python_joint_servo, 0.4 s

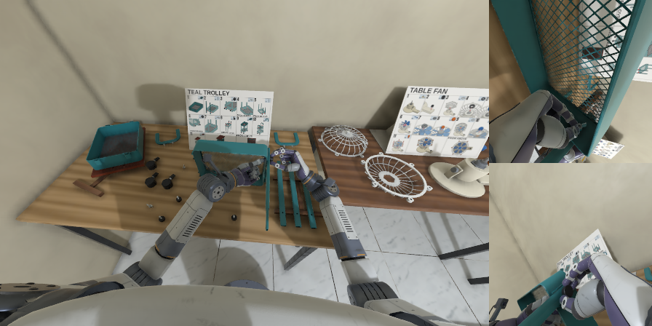R joints 10 15 -11 87 125 -46 -32, 554 -70 159, 2 100 0, 89 -2 46, 15, tips 15 30 124, 23 58 125, 6 61 125, -10 40 59, -21 40 54. L joints 8 13 -28 112 33 -44 139, 543 -26 150, 48 -84 25, -46 0 89, 0, tips 17 -41 124, 18 -53 125, 7 -45 62, -10 -43 56, -22 -42 51. Torso joints 631. Base. Head 5 49. Camera 127 7 620, 65 5 -76, 8 -100 0
right.servo_j([0.175, 0.266, -0.187, 1.526, 2.173, -0.798, -0.551])
right.gripper.move(0.015)
right.move_thumb(0.015, 0.030, 0.124)
right.move_index(0.023, 0.058, 0.125)
right.move_middle(0.006, 0.061, 0.125)
right.move_ring(-0.010, 0.040, 0.059)
right.move_little(-0.021, 0.040, 0.054)
left.servo_j([0.140, 0.223, -0.487, 1.958, 0.580, -0.767, 2.432])
left.gripper.move(0.000)
left.move_thumb(0.017, -0.041, 0.124)
left.move_index(0.018, -0.053, 0.125)
left.move_middle(0.007, -0.045, 0.062)
left.move_ring(-0.010, -0.043, 0.056)
left.move_little(-0.022, -0.042, 0.051)
torso.move(0.631)
base.move(0.000, 0.000, 0.000)
head.move(0.082, 0.859)

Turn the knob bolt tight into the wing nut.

right.servo_j([0.295, 0.646, -0.580, 1.740, 1.966, -0.359, 0.365])
right.gripper.move(0.001)
right.move_thumb(0.016, 0.039, 0.122)
right.move_index(0.023, 0.054, 0.124)
right.move_middle(0.006, 0.056, 0.123)
right.move_ring(-0.010, 0.041, 0.057)
right.move_little(-0.021, 0.041, 0.052)
left.servo_j([0.155, 0.211, -0.472, 1.971, 0.585, -0.854, 2.478])
left.move_thumb(0.020, -0.057, 0.118)
left.move_index(0.020, -0.038, 0.118)
left.move_ring(-0.010, -0.042, 0.057)
left.move_little(-0.022, -0.042, 0.050)
head.move(0.083, 0.859)
